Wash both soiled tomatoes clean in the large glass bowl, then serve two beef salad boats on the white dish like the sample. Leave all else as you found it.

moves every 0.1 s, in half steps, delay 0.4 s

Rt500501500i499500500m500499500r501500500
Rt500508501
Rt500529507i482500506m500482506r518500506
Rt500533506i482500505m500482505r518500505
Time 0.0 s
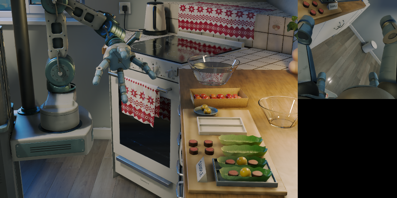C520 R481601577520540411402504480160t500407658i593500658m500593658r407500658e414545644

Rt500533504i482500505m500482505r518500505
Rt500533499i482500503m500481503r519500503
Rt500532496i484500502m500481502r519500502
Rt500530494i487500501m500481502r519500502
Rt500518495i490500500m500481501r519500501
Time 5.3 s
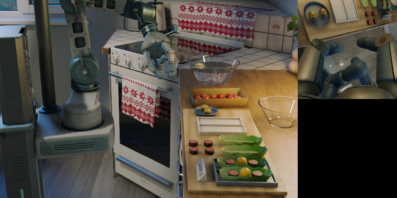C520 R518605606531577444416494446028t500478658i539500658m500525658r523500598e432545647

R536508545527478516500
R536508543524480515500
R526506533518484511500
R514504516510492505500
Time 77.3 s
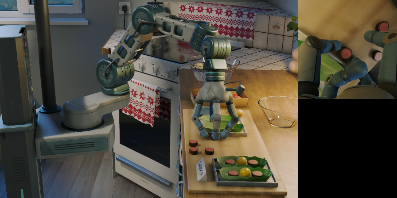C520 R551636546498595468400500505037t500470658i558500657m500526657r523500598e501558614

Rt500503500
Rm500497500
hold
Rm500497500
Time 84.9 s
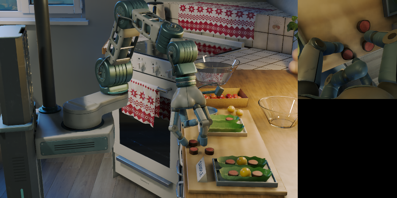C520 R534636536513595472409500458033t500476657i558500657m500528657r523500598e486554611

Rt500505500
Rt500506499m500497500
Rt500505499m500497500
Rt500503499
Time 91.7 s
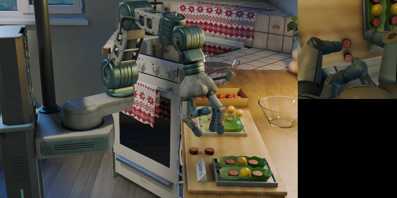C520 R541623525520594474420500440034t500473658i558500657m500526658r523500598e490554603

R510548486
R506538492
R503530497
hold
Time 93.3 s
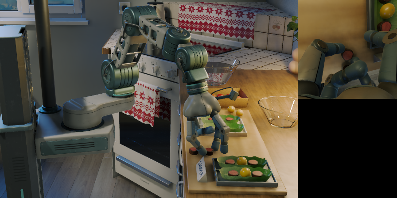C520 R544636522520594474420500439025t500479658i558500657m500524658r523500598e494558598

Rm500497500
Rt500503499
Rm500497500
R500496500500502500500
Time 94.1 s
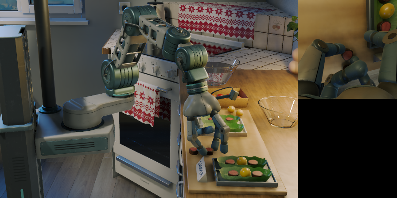C520 R544636522520594474420500440023t500481657i558500657m500522659r523500598e493557598

R539472571503536489500t500497501
R542492581503536491500m500498500
R544502582505536490500t500501500m500498500
R546504581505536490500t500503499
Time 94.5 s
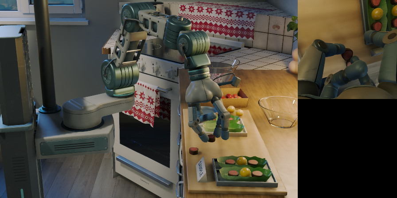C520 R546625526520594473414503448023t500480658i558500657m500522660r523500598e493555602

R544504582503536491500t500505498m500498500
R544504580503534491500t500507498
R538502569502528493500t500507497e511508534
R530502553503518495500e507514527
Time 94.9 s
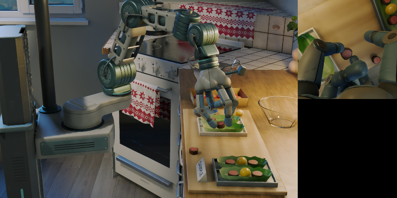C520 R556623545520593470404513477023t500478658i558500657m500521660r523500598e493553615

R517500530501508497500t500503498m500496499e506506513
R505500509t500499500
hold
R500500500500500500500
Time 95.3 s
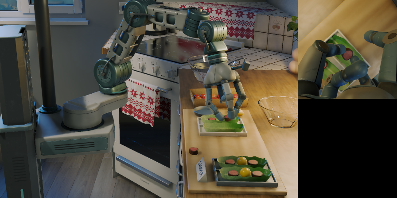C520 R564624560518593468402518497021t500483656i558500657m500523661r523500598e495555622

R499502498t500498501
R506520487t500497502
R514538478t500497502
R513542481m500498500
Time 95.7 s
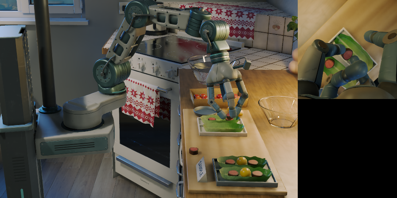C520 R565624561518593467402519498022t500481657i558500657m500522661r523500598e495555623

R506532492t500501500m500498500
R500518500t500504498
Rt500506497m500498500
R500502500t500506497m500498500
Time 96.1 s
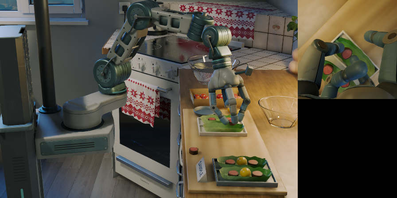C520 R567630558518593467402518498024t500477659i558500657m500520661r523500598e498557620

Rt500506496
hold
Rt500500498m500503500
Rt500496500
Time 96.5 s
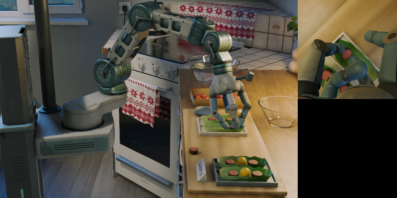C520 R567632558518593467402519498021t500480658i558500657m500520661r523500598e498557620

Rt500493502
Rt500492503m500503500
Rt500497503m500503500
Rt500502500
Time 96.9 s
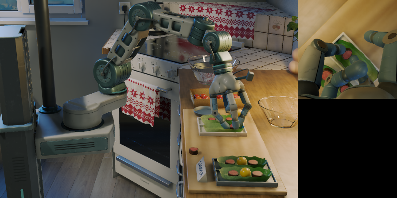C520 R567632558518593467402519498021t500481656i558500657m500520661r523500598e498557620

Rt500505499m500505501
Rt500506499m500507502
Rt500502499m500507502
Rm500507502
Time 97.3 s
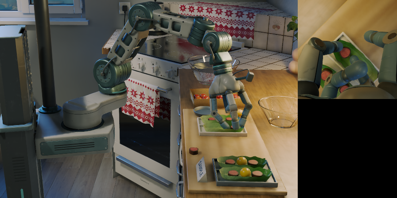C520 R567632558518593467402519498027t500475659i558500657m500521660r523500598e498557620

Rt500498500m500507502
Rm500507502
Rm500507502
Rm500509503
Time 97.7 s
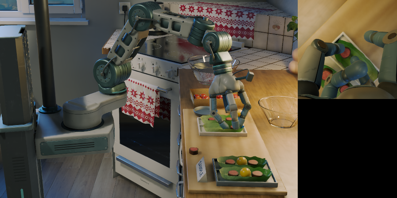C520 R567632558518593467402519498025t500479657i558500657m500523660r523500598e498557620

R497484499500498500500m500510503
R494458496500496500500
R478446478499490503500m500504500
R452454457499482509500m500500498
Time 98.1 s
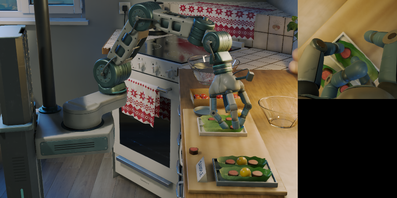C520 R567632558518593467402519498028t500478657i558500657m500525661r523500598e498557620

R433474440500478513500m500502498
R428492436500474513500m500502498
R425500434499474511500m500501498
R423502435497476511500m500499497
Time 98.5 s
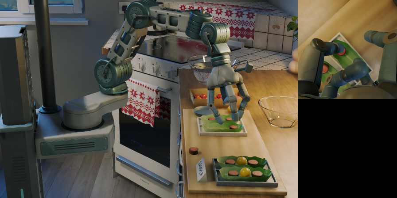C520 R564624555518593468402517492036t500478657i558500657m500533663r523500598e496555620

R426502436497476511500m500497497
R428504438499476511500m500497498
R440504446499480509500
R452502459498488507500
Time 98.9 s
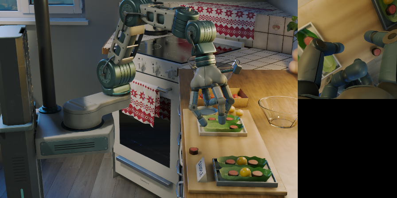C520 R546622539516594470404507472037t500478657i558500657m500534660r523500598e490552614

R473500475499494504500
hold
hold
R501500502
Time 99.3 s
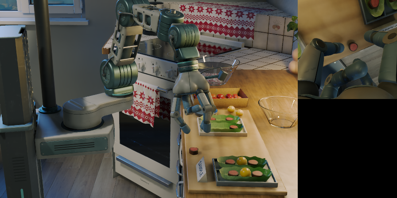C520 R533623528514595471409500458034t500478657i558500657m500531658r523500598e487551608

hold
R503514495
R506532485e507518483
R509544482e511520477
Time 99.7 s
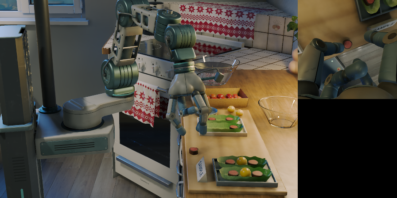C520 R532623527513595472409500457034t500478657i558500657m500531658r523500598e487551607

R508548485
R505544490
R503534495
R500518500
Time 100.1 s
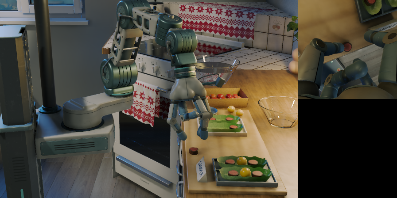C520 R533628524513595472409500458034t500478657i558500657m500531658r523500598e489554604

hold
hold
R500500500
Rt500504500m500496499
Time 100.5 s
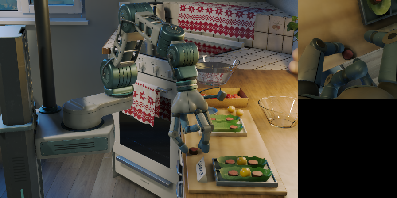C520 R534636523513595472409500458034t500478657i558500657m500531658r523500598e490556602

Rt500504501m500497501
hold
Rt500504500m500497500
Rm500497500
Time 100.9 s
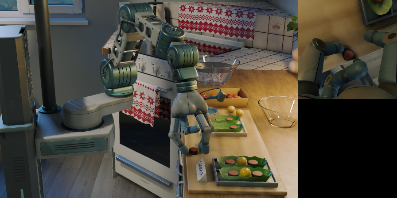C520 R534636523513595471409500458034t500478657i558500657m500531658r523500598e490556602

Rt500503499m500497500
hold
Rt500503499m500497500
Rm500497500
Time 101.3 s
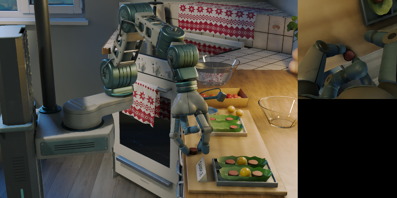C520 R534636523513595471409500458025t500483658i558500657m500527658r523500598e490556602

Rt500504498
Rm500497500
Rm500497500
Rt500502499m500497500
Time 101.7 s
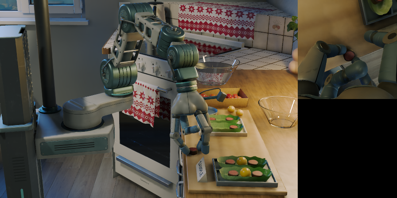C520 R534636523513595471409500458024t500484658i558500657m500527659r523500598e490556602

hold
R500482500
R503456503500502500500t500498501
R513440521499510504500t500497502
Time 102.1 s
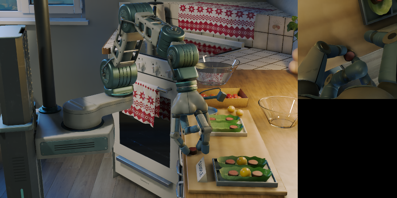C520 R533636523513595471409500458023t500485657i558500657m500527660r523500598e490556602

R527442544499520509500t500496502
R544462568497524511500m500498500
R552486580497526511500t500499500m500498500
R554500585498526513500t500502499
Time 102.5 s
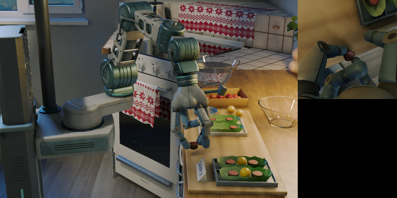C520 R534628525511595471408499461024t500484658i558500657m500526660r523500598e490554605

R556504587498526513500m500498500
R556504585496524514500t500505498
R553506581496524512500t500506497
R543506570499520509500t500507497m500497500
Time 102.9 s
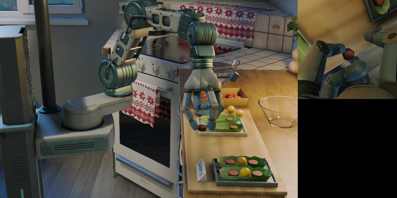C520 R544623540498595469403491478024t500481659i558500657m500525660r523500598e498555612

R533504554500514506500t500506497
R519502532500508506500
Rt500502499
R501502502t500499501m500495499
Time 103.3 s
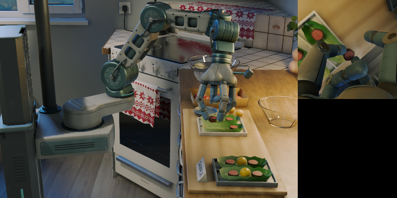C520 R554624557486594468402483495022t500485657i558500657m500526662r523500598e511558616

hold
R500502500
R497516491t500499500
R492534482t500498500
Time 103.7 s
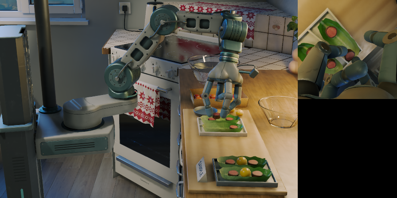C520 R557624561482593468402481498021t500487656i558500657m500527662r523500598e516559615

R490542484t500498500
R495538491m500497500
R497524497t500501499
R499508498499498498500t500503499
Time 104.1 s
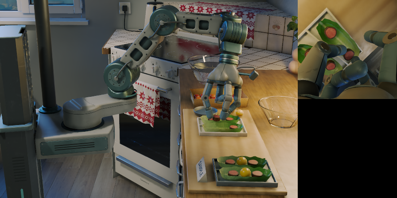C520 R556628559482593468402480498023t500484658i558500657m500525662r523500598e515561616

R500500500t500505499
Rt500505499
Rt500501500m500503500
Rt500496499m500503500
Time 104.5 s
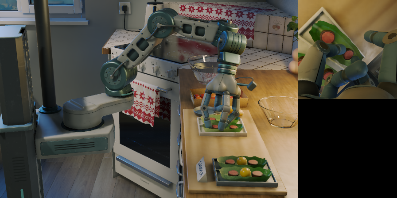C520 R555633558482593468402481498022t500483657i558500657m500524663r523500598e514562616

Rm500503500
Rt500496499m500503500
Rt500496499
Rt500494500m500503499
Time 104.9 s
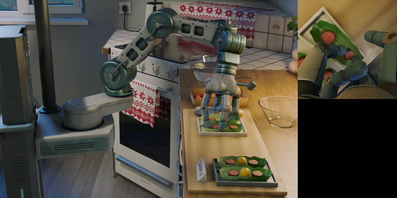C520 R555633558483593468402481498024t500484657i558500657m500527663r523500598e513562617

Rt500493501m500503499
hold
Rm500503499
Rt500496502m500501499
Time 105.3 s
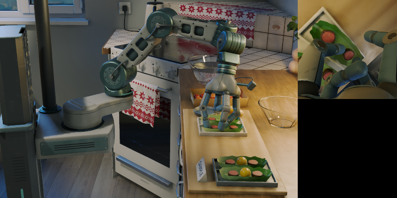C520 R555633558483593468402481498033t500479656i558500657m500530663r523500598e513562617

Rt500495502
Rt500495503m500498499
Rm500498499
Rm500495497
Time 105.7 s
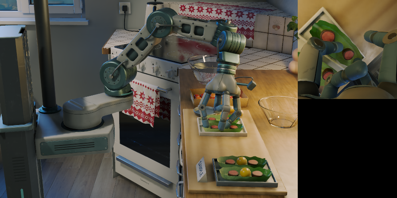C520 R555633558483593468402481498039t500475657i558500657m500533662r523500598e513562617

R502484499t500497501m500495497
R503458503500496500500
R512444523501486496500t500501499m500498498
R524448551501476491500t500503498m500499499
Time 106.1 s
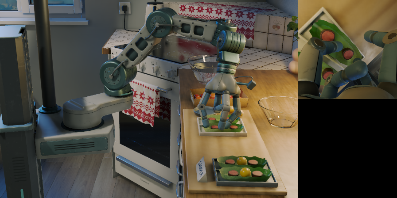C520 R555633558483593468402481498039t500473658i558500657m500532661r523500598e513562617

R537466572503468489500
R543488578502466489500
R544500582503468489500
R545502584503468489500
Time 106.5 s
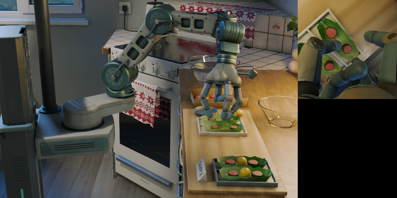C520 R557624561488594467402484491037t500471659i558500657m500527658r523500598e512559617

R543502583503468489500
R542502581503468489500
R538502569501474489500e477504531
R530502553501482491500
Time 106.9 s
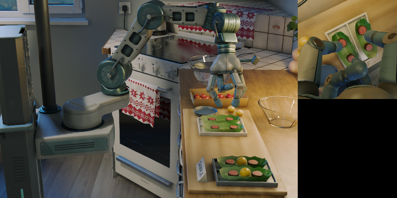C520 R568622581505595468407493464034t500473657i558500657m500527657r523500598e503556630

R517502532501490496500
R508500512
hold
hold
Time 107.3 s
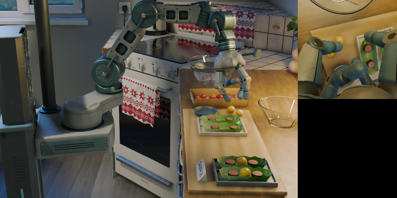C520 R576622596517594471415499447034t500473657i558500657m500527657r523500598e498557636

R505518490
R511536482
R515548480
R511546484
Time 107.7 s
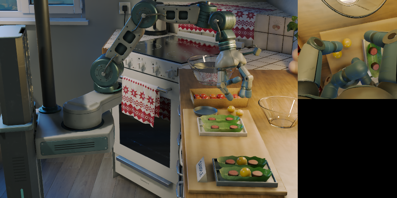C520 R577622598518594471416500446034t500473657i558500657m500527657r523500598e498557637

R506540492
R501528497
R500514500
R500504500
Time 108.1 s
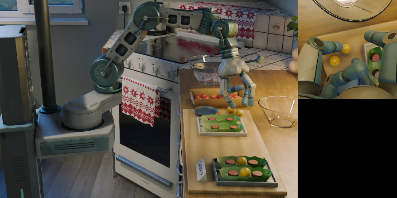C520 R579631594518594471416499446034t500473657i558500657m500527657r523500598e501560635

hold
hold
Rt500504501m500497500
hold
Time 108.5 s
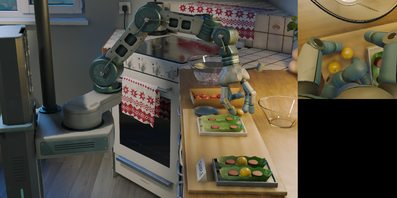C520 R580635594518594471416500446034t500473657i558500657m500527657r523500598e502560634

Rt500504500
Rt500504499m500497500
hold
Rt500502500m500497500
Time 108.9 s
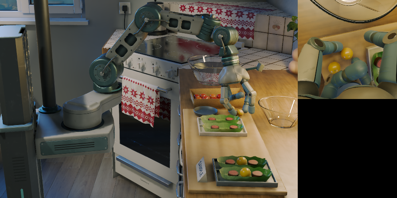C520 R580635594518594471416500446030t500476658i558500657m500525657r523500598e502560634

Rm500497500
hold
Rt500502500m500497500
hold
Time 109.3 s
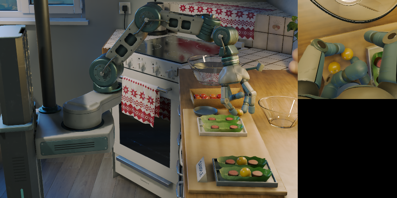C520 R580635594518594471416500446024t500479657i558500657m500523658r523500598e502560634

Rt500503499m500497500
Rt500503498
R500496500m500497500
R499470498t500502498m500497500
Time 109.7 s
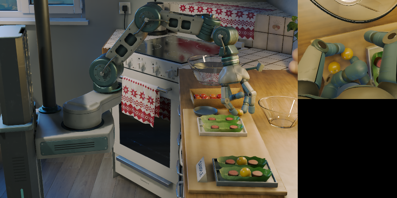C520 R580635594518594471416500446023t500479658i558500657m500521658r523500598e502560634

R494442494
R469436477
R442448458
R423472446
